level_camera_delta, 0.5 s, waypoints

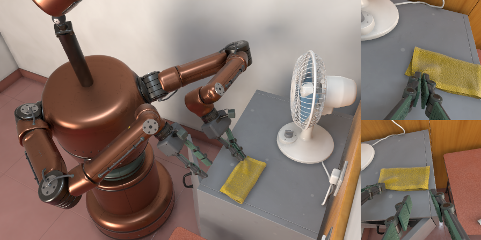R -3 939 692, 63 74 -23, -34 0 -94, 42. L 134 1001 781, 53 76 -38, -57 0 -82, 3. Camera 1839, -6 71 70, 100 9 0

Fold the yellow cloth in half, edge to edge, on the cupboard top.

L510482490499511500502
